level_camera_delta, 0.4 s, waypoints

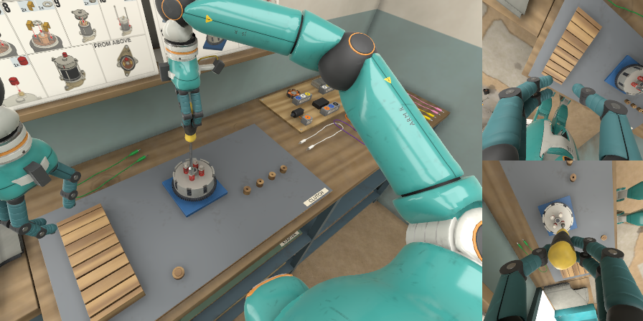R -89 377 480, 1 100 0, 42 -1 -91, 21, tips 0 -21 145, 12 20 146, -12 15 145. L -271 400 231, 0 100 0, 39 0 92, 30, tips 0 24 145, 12 -23 147, -12 -23 147. Base. Camera 692, 7 73 68, 100 -9 0

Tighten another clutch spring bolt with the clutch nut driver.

R501499500501603501485t500510496i500489497m500494498 L500500500500500500499t500500500i500501500
